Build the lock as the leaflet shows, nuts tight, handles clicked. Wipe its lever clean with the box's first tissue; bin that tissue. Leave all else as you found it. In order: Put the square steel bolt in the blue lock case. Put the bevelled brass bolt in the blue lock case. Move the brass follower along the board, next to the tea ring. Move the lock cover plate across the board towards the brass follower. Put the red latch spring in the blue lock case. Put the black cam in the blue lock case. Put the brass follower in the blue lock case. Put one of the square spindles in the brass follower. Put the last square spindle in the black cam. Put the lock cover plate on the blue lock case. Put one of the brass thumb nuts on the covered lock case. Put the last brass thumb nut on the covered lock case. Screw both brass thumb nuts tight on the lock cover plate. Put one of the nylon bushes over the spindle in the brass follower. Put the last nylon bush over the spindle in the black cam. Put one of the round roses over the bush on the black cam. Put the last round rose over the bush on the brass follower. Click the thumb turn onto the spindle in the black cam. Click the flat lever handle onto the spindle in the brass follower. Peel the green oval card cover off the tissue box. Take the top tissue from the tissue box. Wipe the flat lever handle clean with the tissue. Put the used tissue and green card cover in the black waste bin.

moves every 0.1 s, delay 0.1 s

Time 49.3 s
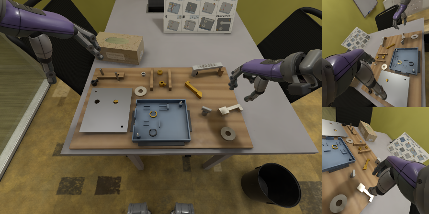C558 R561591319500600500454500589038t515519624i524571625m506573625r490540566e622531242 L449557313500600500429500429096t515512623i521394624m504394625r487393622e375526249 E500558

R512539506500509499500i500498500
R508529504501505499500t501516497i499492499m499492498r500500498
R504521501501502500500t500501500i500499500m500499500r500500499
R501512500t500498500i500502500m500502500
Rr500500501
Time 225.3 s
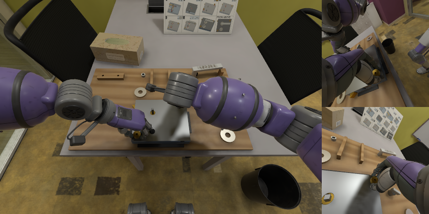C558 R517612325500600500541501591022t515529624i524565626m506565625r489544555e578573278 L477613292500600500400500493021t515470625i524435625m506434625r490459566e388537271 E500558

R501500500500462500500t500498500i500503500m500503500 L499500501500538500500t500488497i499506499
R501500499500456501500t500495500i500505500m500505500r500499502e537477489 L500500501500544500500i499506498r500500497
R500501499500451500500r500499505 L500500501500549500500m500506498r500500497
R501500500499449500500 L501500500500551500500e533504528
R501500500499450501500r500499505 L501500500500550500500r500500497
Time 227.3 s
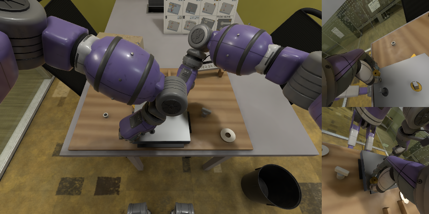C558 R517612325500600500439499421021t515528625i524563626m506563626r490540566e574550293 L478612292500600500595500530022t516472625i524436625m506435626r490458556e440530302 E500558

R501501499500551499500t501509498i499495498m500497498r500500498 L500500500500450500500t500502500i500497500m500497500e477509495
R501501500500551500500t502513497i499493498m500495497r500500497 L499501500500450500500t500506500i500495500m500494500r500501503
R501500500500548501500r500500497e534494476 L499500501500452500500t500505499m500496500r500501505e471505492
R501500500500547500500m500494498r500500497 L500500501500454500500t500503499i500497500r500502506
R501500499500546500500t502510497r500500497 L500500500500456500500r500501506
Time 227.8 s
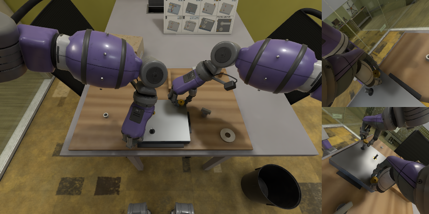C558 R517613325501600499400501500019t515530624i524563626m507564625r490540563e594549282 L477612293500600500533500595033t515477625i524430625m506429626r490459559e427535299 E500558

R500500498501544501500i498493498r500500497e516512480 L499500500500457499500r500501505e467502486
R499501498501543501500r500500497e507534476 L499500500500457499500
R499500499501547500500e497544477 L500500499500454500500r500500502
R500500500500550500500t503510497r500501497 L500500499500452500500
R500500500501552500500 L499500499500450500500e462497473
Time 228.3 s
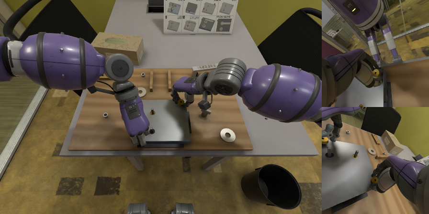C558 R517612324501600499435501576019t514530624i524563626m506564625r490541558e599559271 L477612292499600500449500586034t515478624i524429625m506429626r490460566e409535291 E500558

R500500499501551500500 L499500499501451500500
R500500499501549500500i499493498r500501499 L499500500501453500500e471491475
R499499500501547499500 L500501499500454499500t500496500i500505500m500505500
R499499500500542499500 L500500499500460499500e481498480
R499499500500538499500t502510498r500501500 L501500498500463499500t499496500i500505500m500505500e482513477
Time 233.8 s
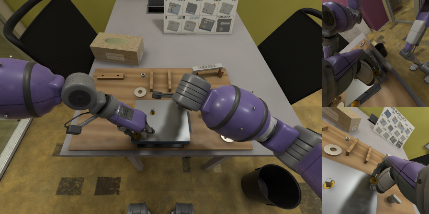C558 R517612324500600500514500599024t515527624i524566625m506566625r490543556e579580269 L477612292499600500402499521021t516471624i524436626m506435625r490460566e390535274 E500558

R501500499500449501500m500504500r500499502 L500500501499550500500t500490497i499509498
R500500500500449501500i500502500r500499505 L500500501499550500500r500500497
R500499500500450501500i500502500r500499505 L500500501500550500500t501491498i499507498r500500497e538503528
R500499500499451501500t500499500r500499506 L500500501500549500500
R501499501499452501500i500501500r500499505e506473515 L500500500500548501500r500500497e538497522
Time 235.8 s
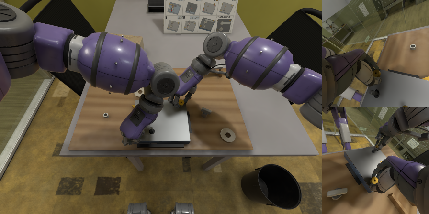C558 R517612324501600499406501466021t515529624i523564626m506564626r490540566e585558284 L478612292500600500564500577026t516474624i524434626m506433626r490459556e433534300 E500558

R501500500501551500500i500494498r500500497 L499500500500451499500r500500506
R500501499500550501500r500500497e521506475 L499500500500451500500t500501500i500500499r500501506e465503486
R500500499500548501500t500509498r500500497e509521474 L500501500500452500500
R500500499501550500500r500500497 L500500500500452500500r500500503
R500500499501550500500 L499500499500452499500e461500477
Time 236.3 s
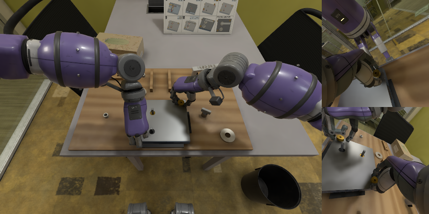C558 R517613324501600499417501556019t516530624i524564625m506564625r490540560e598562270 L477613292499600500474500597033t516477624i523429625m506429626r490460565e415536294 E500558

R500500500501549500500r500501497 L499500499500452499500r500500501
R499500500501550500500 L499500500500451500500e464496473
R499500500501550500500 L500500499500451500500
R500500500501550500500r500501499 L499500499501451500500t499498500i500501500m500503499e473491475
R500499500500546500500 L499500499501456500500t499495500i500504500m500506500
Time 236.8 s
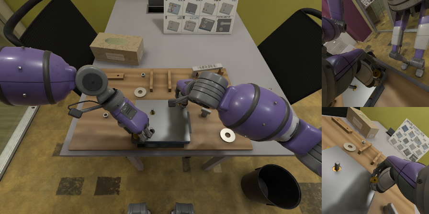C558 R517613324500600499495501600019t515530624i524563625m506563625r490541557e588576267 L477613292499600500407499537033t516477624i523429625m506429626r490460566e396535280 E500558

R499499500500541499500 L501500498500461499500m500505500e482506478
R499500500501533499500t500506498i499497499m500496498 L502499499500468499500t500496500i500504500m500505500e485520477
R499500500501516499500t500502500i500499500m500499500 L500500500500485499500t500496500i500504500m500500499
R500499500500497499500t500499500i500501500m500501500 L500500501500504500500t500496500i500504500
R500500500500479500500i500501500m500501500 L499501501500521501500t500501500i500504500m500499500e509489514
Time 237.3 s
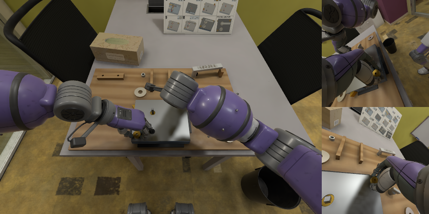C558 R517612324500600500546500589021t515529624i524564625m506564626r490542557e570585270 L477612292500600500401500487022t515471624i523435625m506434625r490460566e387538270 E500558

R500500500500467500500t500498500i500502500m500502500 L499501501500533500500t500498499i500501500m500502500
R501500500500460500500t500497500i500503500m500503500 L500500501500540500500t500494498i500502499m500504499r500500498
R501500500500454501500t500495500i500505500m500505500r500499503e543476493 L500500500500546500500t501489497i499505498m500506498r500500497
R500500500500451501500r500499505 L500500500499550500500r500500497
R501499500500450501500r500498506 L501500500499551500500r500500497e535504529
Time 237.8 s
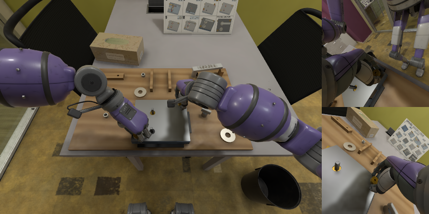C558 R517612324501600500477501597030t515524624i524569625m506569625r490542558e587577267 L477612292500600500416500554020t515469624i524436625m506434625r490460564e395536279 E500558

R501499500499449501500r500499505 L501500500500551500500r500500497
R501499500499451501500r500499504 L500500500500548500500r500500497e538499525
R501499501500451501500m501501500r500500503 L500500500500549501500r500500497
R501500501500452501500 L501500500501548501500
R500499501500451501500 L500500500501549500500r500499497e536497516
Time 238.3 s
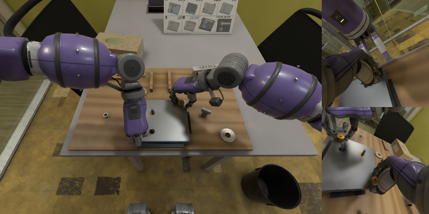C558 R518613324502600500408501539033t515523624i524570625m506571625r490540566e598563270 L477613292500600500495500600020t515470624i523436625m506435625r490460559e415538293 E500558

R500499501499451501500 L500500500500549500500e537490515
R499499501499449501500 L500500500501551501500e536487513
R499500501500448501500 L500500500501552501500r500499499
R499500500500449500500t500504500i499496500m500495500 L500499500500550500500e526491506
R499500500500449499500t500505500 L500499500500549500500
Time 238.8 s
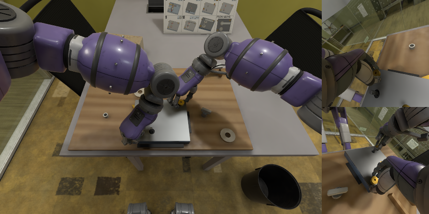C558 R517612325499600500415499448033t515523624i524570625m507571625r490540566e584560283 L478612292500600500579500561020t516470624i523436625m506435625r490458556e433534300 E500558

R499499500500457499500i500496500m500495500 L500500499500542500500t498490497r499499500
R500500500500477499500t499504500i500496500m500495500 L500500499500523500500
R500500500500494499500t499504500i500496500m500495500 Lt496491497i500503499m500502499
Rt500499500i500496500m500499500 Lt496492498i500502500
Rt500503499i500499500m500498499 L500500500500500500500t496491497i500503499
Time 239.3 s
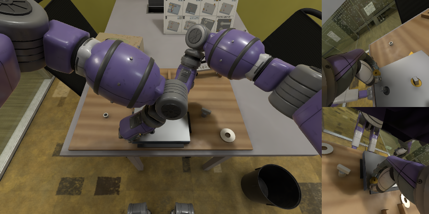C558 R517612325500600499450499413021t515528625i524564626m507564626r490540566e570557292 L478613292500600500598500518019t517470624i524436625m506436625r489457556e440531302 E500558

Rt501508498i499498499m499496498r500500498 Lt496490497m500503499e503495501
Rr500500497 Lt496490497
Rt500508498i499496499m500495498r500500497
Ri500496499r500500497 Lt496492498
R500500500500502500500r500500497 L500500500500498500500t499497499i500501500m500501500
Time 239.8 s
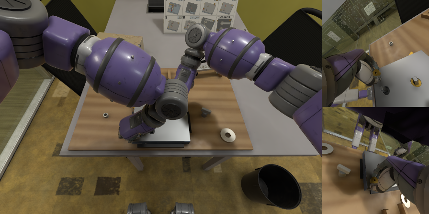C558 R517612325500600500450500414020t515529624i523564625m506564625r490540563e570557292 L478612292500600500598500518019t517470624i524436625m506436625r489457556e441529302 E500558

R501500500500506500500r500500497 L500500500500494500500t500501500i500499500m500499500
R501501500500522500500 L499500500500479500500t500501500
R500501500501540500500t501509498i499496499m499494498r500501497 L499500500500461500500t500501500i500498500m500498500
R501500500501548500500t501510498i499495499e540507474 L500500500500452500500t500501500i500497500m500497500
R501500500500550500500r500501498 L500500501500450500500t501503500i500496500m500496500
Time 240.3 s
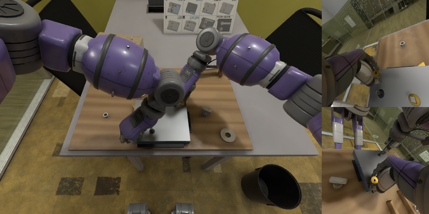C558 R517612325501600500419501442020t515529624i524564625m506564625r490541558e578559287 L478612292500600500582500557023t516472624i524434625m506434625r489457556e437532301 E500558

R500501500500551501500m500493498r500501498 L499500501500449500500i500498500e471506492
R500501499500552501500t501510497i499494498 L499501500500449500500t500503500i500499500r500501503
R501500499500550500500 L500500500500451500500t499502500i500499500m500499500r500501505e464504487
R500501499500549500500e516510476 L499500500500452500500t498502500r500501505
R500501499501548500500 L499500500500453499500i500498500m500499500r501501505
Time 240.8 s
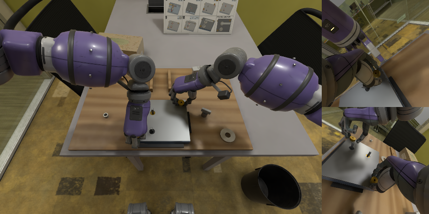C558 R517612324501600499405501533019t515530624i524564625m506564626r490542556e596561273 L477612292499600500500500600031t516476624i524431625m506430625r489458560e421536296 E500558

R500500500501549500500 L499500499500452499500r501501505e461500478
R500500500500549500500 L499500499500452500500
R500500500501550500500t505510498r499501500 L500500500500452500500r500501502
R500500500501552500500 L500500500501450500500e466494473
R500500500501550499500t507510498i499496499m500492497r500501500 L499500499501452500500
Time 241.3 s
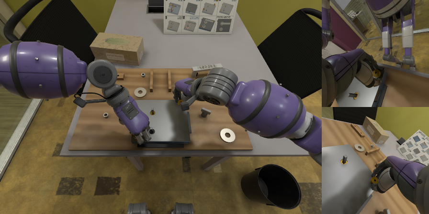C558 R517612324500600499470500595019t511530624i524563625m506564626r490543556e593573266 L477613292499600500420499560033t515477624i524429625m506429625r490460566e400536284 E500558

R500500500500547499500 L500500499500455499500t500496500i500503500m500504500
R499500500500542499500t509511498m500494498 L500500498500459499500
R499500500500537499500t506509498i499496499m499495498 L501499498500464499500t500496500m500504500e484513478
R499500499500523499500t503504499i500499500m499497499 L501499499500477499500t500497500i500503500m500504500
R498500500500504499500t501500500i500501500m500501500 L499500501500495500500t500497500m500504500
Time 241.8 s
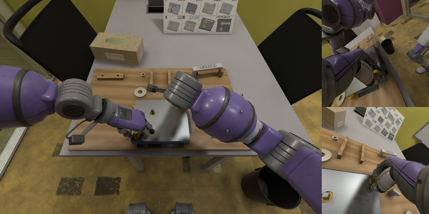C558 R517612324499600500545500589019t512530624i524563625m506563626r490543556e572585268 L477612291500600500401500487025t515473624i524432625m506434625r490460566e388535272 E500558

R499501500500481499500t500499500i500501500m501501500 L500500501500509500500t500497500i500503500m500499500
R500501500500461500500t500498500i500502500m501502500e540484494 L500501501500516500500t500497500i500503501
R501501500499451500500t500498500i500502500m500502500 L500501500500518500500t499501500i500503501
R501500499499450500500t500496500i500504500m500505500 L500500501500518501500t499500500i499500500
R500500499500448501500t501496500i500504500m500506500r500498504 L500500501500518500500t499496499i499501499m500502500
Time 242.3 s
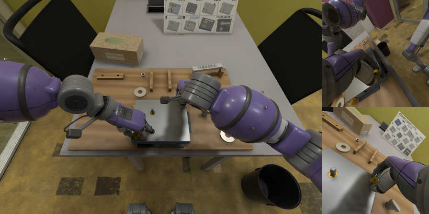C558 R517612324501600499490501600025t512527624i524566625m507566626r490543556e583580267 L477612292500600500400500508022t516471624i524436626m506433625r490460566e389535273 E500558

R500499500500449501500t502497500i500504500r500497506 L500500501500518500500t500491498i499503499m500504499r500500497
R501499501500449501500r500497507 L500500500500519500500t501491498i499505499m500505499
R501500501499451501500r500499506 L501500500500518500500t500493498m500503499r500500497
R501500501499451501500m499500499 L501500500500517500500m500503499r500500497
R501500501500452501500 L500500500500517500500t498492498i500504499
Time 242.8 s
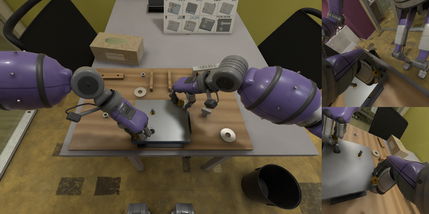C558 R517612324501600500413501550033t514523624i524571625m507571626r490540564e597565268 L477612292500600500409500542019t517470624i523436625m506436625r490460562e393536278 E500558

R500499502500452501500r500500501 L500500500500518500500t497491497i500505498r500500497e512500511
R500499501500450501500t501500500 L500500500500518500500t497490497m500503499r500499497
R500499501500450500500 L500500500500518500500
R499500500500448500500 L500500500500518500500i499506499r500499498
R499500500500449500500t500505500i499495500m500496500 L500500501500518500500t495490497i499505499r500499498
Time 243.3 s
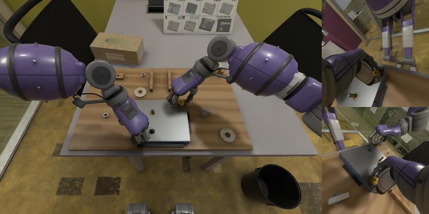C558 R517612325500600500408500460033t515523624i524571625m506571625r490540566e587561280 L477613292500600500428500569018t518469624i524437625m506436625r490459558e399538283 E500558

R500500501500449500500 L501500501500518501500
R500500501500464499500i500495500m500496500 L501500501500513501500
R500499500500483499500t500504500i500495500m500496500 Lt494490497i500504499r500499499
Rt500504500i500495500m500496500
R500500500t500499500i500495500m500496500 Lt493491497m501504498
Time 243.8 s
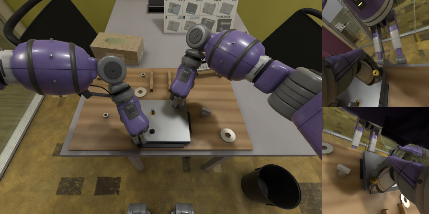C558 R517612325499600500450499413022t515528625i524564626m506566625r490540566e571558291 L477613292500600499445500584018t519469624i524437625m505435625r490458556e405539287 E500558

Rt500499500i500501500m500496501e500496502
Rt500504499i500498499m501500500
Rt501509498i499496499m500499499r500500499
Rt501512497i499493498m500497497r500500497
Rt501508498i499495498m500497498
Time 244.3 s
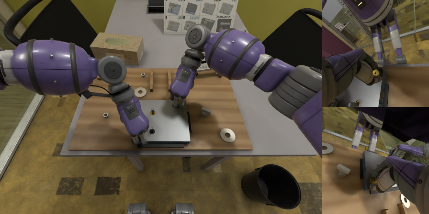C558 R517612325500600500450500413020t515529624i524563626m506564625r490540565e570557292 L477613292500600499445500584018t519469624i524437625m506435624r490457556e405539287 E500558

Rm500497499r500500497
Rr500500497
Rt501508498i499495499
Rr500500497 L501499500501501500500
L501500500501514500500e512497509
Rr500501497 L501500501500535500500t492490497i500502499m500504499
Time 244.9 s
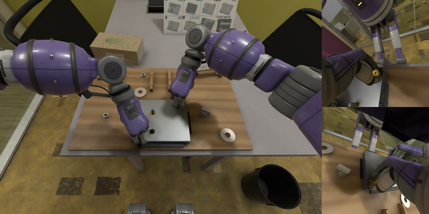C558 R517612325500600500450500413019t515530624i524563625m506564625r490540560e571557292 L477613292500600500445500584018t519469624i524437625m506435624r490457556e405539287 E500558

L502500501500548500500e538498522
L502500501500551500500
Rr500501499 L501499500500538500500
L501500499500517501500
L500500499
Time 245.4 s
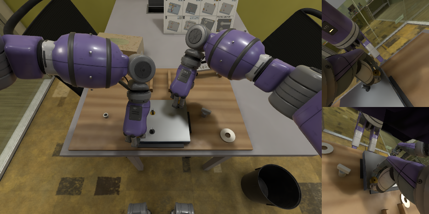C558 R517612325500600500450500413019t515530624i524563625m506564625r490541557e570557291 L477612292501600500517500599019t515469624i524436625m506435625r490457556e421538296 E500558

hold
hold
hold
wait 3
L500500499500522500500e515495506
L500500499500544500500
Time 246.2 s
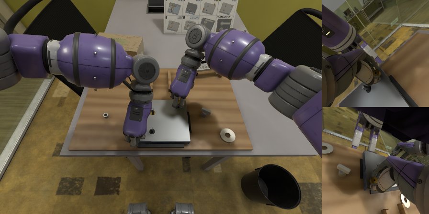C558 R517612325500600500450500413019t515530624i524563625m506564625r490542556e571557292 L478613292500600500525500597019t515469624i524436625m506436625r490457556e422538297 E500558

L500500500501551500500e530492510
Rt500508498i499494498r500501499 L500500499501548500500
L499500500500530501500
L499500500500511501500
Lt499490497i499505499
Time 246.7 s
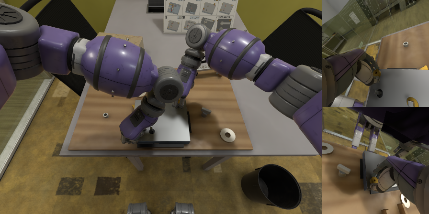C558 R517612325500600500450500413019t515530624i524563625m506564625r490543556e570557292 L478612292500600499583500555019t513469624i525435625m506436625r490457556e435535301 E500558

hold
hold
Lt501489497i499504499
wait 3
Lt500494499i500502500m500502500
Lt499500500i501500500m500501500
Lt500501500i500499500m500499500
Lt500501500i500498500m500498500
Lt500501500i499497500m500497500
Lt500502500i500497500m500497500
Lt501508500i500493500m500493500r500501504
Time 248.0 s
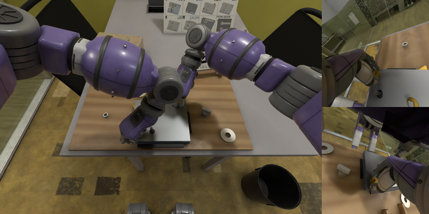C558 R517612325500600500450500414019t515530624i524563625m506564625r490543556e571557292 L478612292500600500584500555024t513472624i524434625m506434625r490457556e435535301 E500558

Lt502507500r500502506
Lr500502507
Li499499500r500501505
Lr500500504
hold
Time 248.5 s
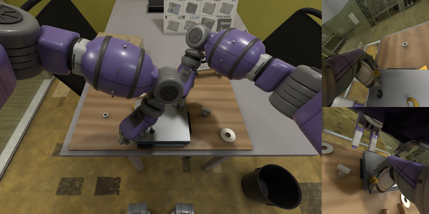C558 R517612325500600500450500414019t515530624i524563625m506564625r490543556e571557292 L478612292500600500584500555038t515479624i524427625m506427625r490460563e435535301 E500558

L500499500500498500500r500500502
L500497500500494500500
R500500500500501500500 L500494500500486500500
R500500500500504500500t502508498m500498500 L500490500500477500500e489495498
R500500500500513500500 L499486500500468500500
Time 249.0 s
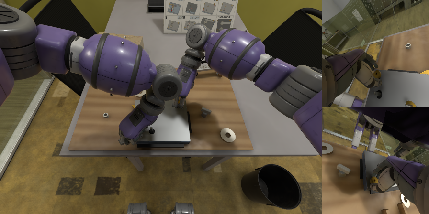C558 R517612325500600500449500414019t515530624i524563625m506564625r490543556e571557291 L477611292500600500577500564038t515480624i523427625m506427625r490460566e433535300 E500558

R500500500500526500500 L496484500500460500500
R500500500500526500500 L491487500500455499500e461497487
R500500500500513500500t504510498i499494499m500496499 L485492500500452499500e453496481
Rt506511498m499494498 L480495501500452500500e449497475
Ri498494498 L479495500500452500500e449498469
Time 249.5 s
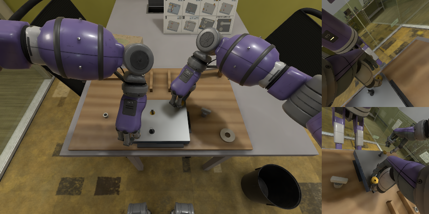C558 R517612325500600500425500434019t512530624i524562625m506565626r490543556e578559287 L474604292500600500510500599038t515480624i523427625m506427625r490460566e415532295 E500558

Rt507512497 L479495500500452500500e449497463
Ri498494498 L479496500500452500500e453497459
Rt507512497 L479496499500451500500e456497454
L479495500500452499500e460495450
L479496500500453499500e466494449
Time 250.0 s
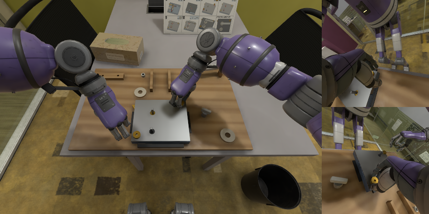C558 R517612325500600500425500434019t512530624i524562625m506565626r490543556e578559287 L462602292499600500426499567038t515480624i523427625m506427625r490460566e389531273 E500558

L480496500500454500500
L483496499500458500500
Rt508512497i498493498 L485496499500464500500
L489498500500473499500
L493499500500482499500
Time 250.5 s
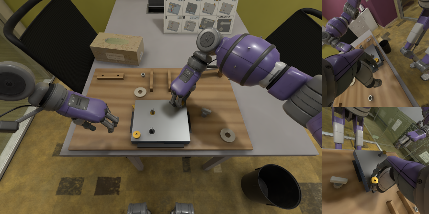C558 R517612325500600500425500434019t513530624i524562625m506565626r490543556e578559287 L452599292499600500400500492038t515480624i523427625m506427625r490460566e375528247 E500558

L496499500499491500500
hold
Rt503511497 L499500500500499500500
hold
hold
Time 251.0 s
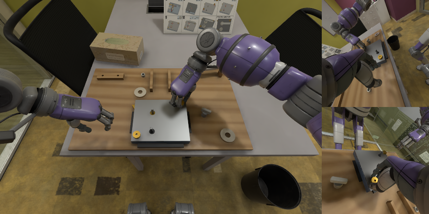C558 R517612324500600500425500434018t517530624i524562625m506565626r490543556e578559287 L450599292500600500404500474038t515480624i523427625m506427625r490460566e373528241 E500558

hold
R500500501500522500500t502511497
R500500501500544500500
R500501500500551500500e538504471
R500500500500548500500
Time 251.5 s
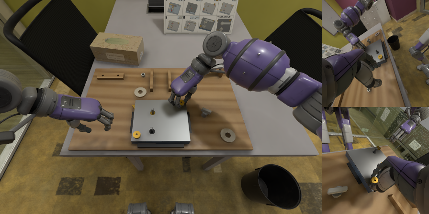C558 R517612324501600500408500461018t514530624i524562625m506564626r490543556e585561282 L450599292500600500403500474038t515480624i523427625m506427625r490460566e373528241 E500558

R500500500500530501500
R500500502
Ri499496499m500493497 L500501501
hold
hold
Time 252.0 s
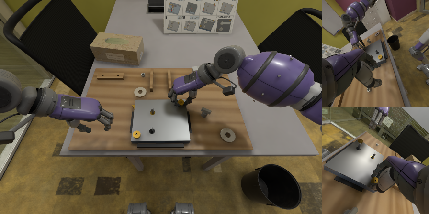C558 R517612324500600499400500507018t514530624i524561625m506565626r490543556e594561275 L450599292500600500403500474038t515480624i523427625m506427625r490460566e373528241 E500558

hold
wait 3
R500500501500503499500t504518494i498491497m500491497r500500501
R500500501500509499500t505524491i498488496m500488495
R501501501500524500500t505525491
R500501501501540500500m500487495
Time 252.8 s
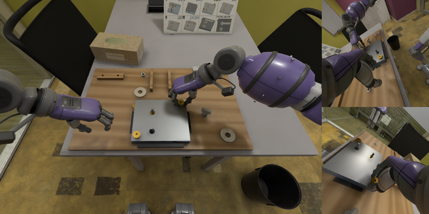C558 R517612324500600499401500513017t515531624i524561625m506565625r490543556e595561274 L450599292500600500403500474038t515480624i523427625m506427625r490460566e373528241 E500558

R500500501501546499500r500500499
R501500503500546499500m499486494 L500500501
R502500505501529500500t504523491i498492497m498482493
R504500505
R506500505501503499500t497517493i499497499m498481492
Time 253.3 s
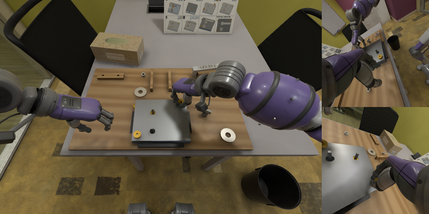C558 R516612323499600499433500574006t521538622i523553623m507565626r490543556e598566267 L450599292500600500403500474038t515480624i523427625m506427625r490460566e374528242 E500558

Rt497518492i499496498m499486494
hold
Rt496513495i499494498m499487495
hold
Ri498492497m498486494
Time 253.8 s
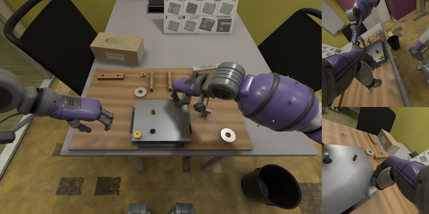C558 R516612323498600500434499575000t523545620i523555624m507563626r490543555e597567267 L450599292500600500403500474038t515480624i523427625m506427625r490460566e374529242 E500558

Rt495513494i498490496m498485493
Rt495513494
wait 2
Rt495510495i498492497m499487494r500500501
Rt494496501i500503500m500496497r500499505
Rt493481503i501514501m500506499r500498508
Rt492476504i501516501m500510499r500500507
Rt490474503i500513501m499510500r500499505
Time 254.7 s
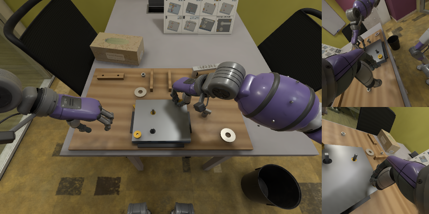C558 R516612324498600500434499575005t523542621i524560625m507565625r490541560e597567267 L450599292500600500403500474038t515480624i523427625m506427625r490460566e374528242 E500558

Rt490480501m500505500r500499503
Rt497494500m500501500
Rt501502500i500501500
R500497500 L501500503500499500500t500497500i500501500m500501500
R500491500 L503501509500496500500t501493499i500503500m500503500r500500498
